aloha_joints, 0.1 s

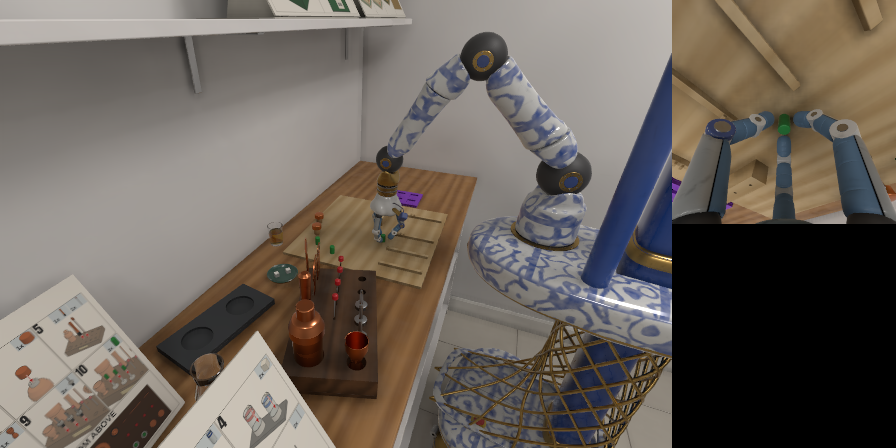R joints -24 36 -10 114 6 29 -19, 473 102 34, 4 -4 -100, 87 50 1, 28, tips 0 -22 146, 19 11 146, -19 11 147. Torso joints 532. Base. Camera 44 969 616, 50 -71 -49, -82 -57 -1
[-0.413, 0.624, -0.172, 1.997, 0.109, 0.505, -0.338, 0.19, 0.000, -0.022, 0.146, 0.019, 0.011, 0.146, -0.019, 0.011, 0.147, 0.532, 0.000, 0.000, 0.000]

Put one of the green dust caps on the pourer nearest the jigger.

[-0.413, 0.624, -0.172, 1.997, 0.108, 0.505, -0.338, 0.14, 0.000, -0.017, 0.146, 0.015, 0.009, 0.146, -0.014, 0.008, 0.147, 0.532, 0.000, 0.000, 0.000]
